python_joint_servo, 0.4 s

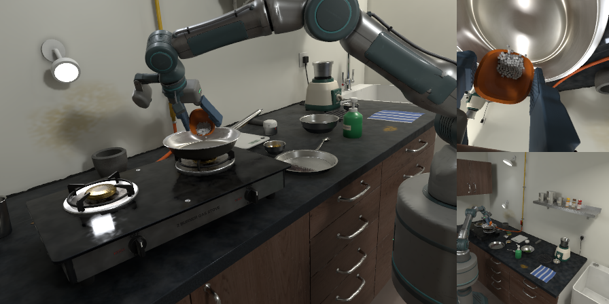R joints -38 45 57 -33 81 100, 653 319 205, 31 -44 -84, 83 56 1, 80. Torso joints 134. Base. Camera -113 893 435, 69 -65 -32, -70 -71 -9
arm.servo_j([-0.664, 0.786, 1.003, -0.574, 1.412, 1.752])
arm.gripper.move(0.080)
torso.move(0.134)
base.move(0.000, 0.000, 0.000)

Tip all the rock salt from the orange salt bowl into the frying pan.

arm.servo_j([-0.767, 0.861, 1.003, -0.861, 1.522, 1.894])
arm.gripper.move(0.070)
